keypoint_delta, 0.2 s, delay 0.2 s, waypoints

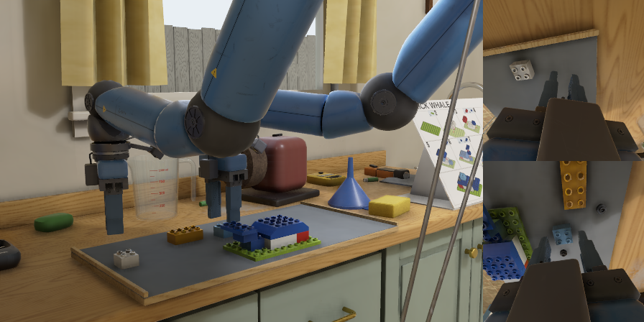R -40 247 1024, 0 100 0, -68 0 74, 48. L -234 240 920, 0 100 0, -30 0 95, 21. Base. Camera 303, 0 14 99, 100 2 0

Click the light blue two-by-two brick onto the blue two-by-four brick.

R500502500500500500500500500 L500500500500500501500500501 B500500500
